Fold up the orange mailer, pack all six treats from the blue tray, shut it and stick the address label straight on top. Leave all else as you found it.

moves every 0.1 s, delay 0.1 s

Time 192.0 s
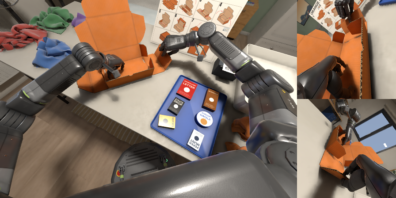C562 R523602377463586534407467481000t515530624i518545624m506543574r490540566l479539559e601572302 L460612350487598511447503415041t514490620i515412623m506456575r490460566l478461560e395580273

Rt502521493i503482491m500500497r500500497l500500498 Lt501506501
Rt503529488i504475485
Rm500500497r500500497l501500497 Lt502505501i501497500
Rt504531487i505476485m500500497r500500497
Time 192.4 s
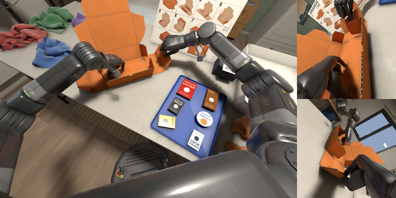C562 R522602377462586534407467481000t515531624i519543623m506544570r490540563l479539557e600572302 L460612350486598510447501415043t513491620i515410622m506456575r490460566l478461560e396580273

Rm500500497l501501498 Li501498500
Rm500500497r500500497l500500498 Lt503505500
Li500499501
Rm500500497r500501497l500500498 Lt502504500
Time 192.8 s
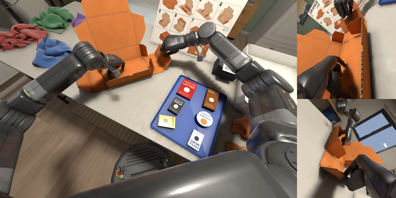C562 R522602376462586534407467481000t515532624i518543623m506544567r490540560l479540554e600572302 L460612350486598510447501415043t513491620i515410622m506456575r490460566l478461560e396580274

Lt503503500i500500501
hold
Rm500501498r499501499l500501499 L497511497498499501500
Lt503502500i501501501
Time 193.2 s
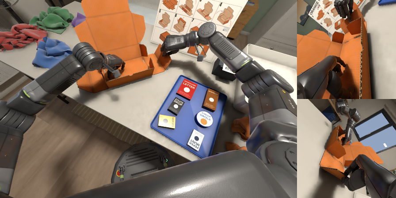C562 R523602377462586534407467481000t515532624i518543623m506544563r490541557l478540552e601572302 L460612350486598511447502415043t513491619i515410622m506456575r490460566l478461560e395580273

hold
Rt505531487r500502499l500501499 Lt502501500
Lt502500500i501502501
Lt501500500
Lt501499500
Lt501498500i500503500
Li501504500
R498497500 Lt500498500
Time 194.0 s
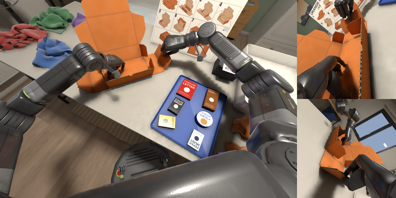C562 R523602377462586534407467481000t515532624i518543623m506545563r490543556l478542551e601572302 L460612350487598512447503415043t513491619i515410622m506456575r490460566l478461560e395581273

R495487498501501496500 Li501505501
R490475496501503492500 Li501506501
R485470494501505489500 Lt500498500i501507501
R481471493501505488500
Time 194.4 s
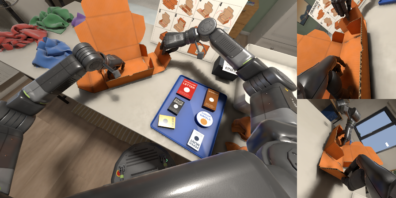C562 R521597376468588535406472483000t515532624i518544623m506545563r490543556l478542551e601569303 L460612350486598511447502415042t512490619i515410622m506456575r490460566l478461560e395580273

R477473491501505487500e491474513 Lt499499500i501507501
R475475490501506487500e487474515 Li501508502
R472478489501506486500e482476516
R471482489501506486500e477478517 Li501508501
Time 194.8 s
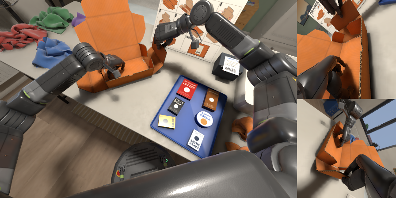C562 R514588373484591538401487489000t514533624i518544623m506545563r490543556l478542551e597559308 L460612350487598511447502415042t512490619i515410622m506456575r490460566l478461560e395580273

R468485487501506485500e471478518 Lt500499500
R468490487501507485500e467479517
R469494487501507484500t507529487 Li502508501
R471497488501507483500
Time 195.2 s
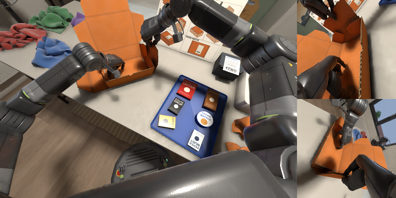C562 R503583368506592539400507497000t513533623i518544623m506545563r490543556l478542551e586551314 L460612349487598512447503415041t511490619i514411622m506456575r490460566l478461560e395580272

R472500489501507483500
R475501491501506484500
R483500493501504489500
Rt509529488
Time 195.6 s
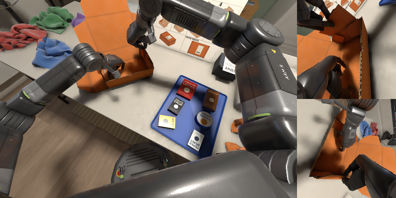C562 R492584364533586538406533509000t513533623i518544623m506545563r490543556l478542551e570545320 L460612350487598512447504415040t511489619i514412622m506456575r490460566l478461560e395581272

R497497498 Li503506501
Lt500499500
Lt499499500i503505501
R500497500500499501500 Li503504501
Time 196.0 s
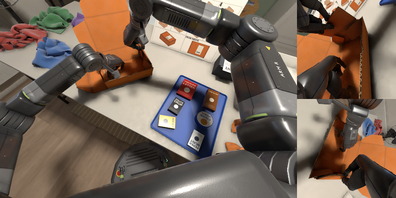C562 R491584363538584538408537510000t513533624i518544623m506545563r490543556l478542551e567544320 L460612350487598513448504415039t511489619i514414622m506456575r490460566l478461560e395581272

R509497503500498505500
R520497507499496509500 Lt502503501
R526498509499495511500 Lt503505502i503504501
R528498510499495512500 Lt503507502
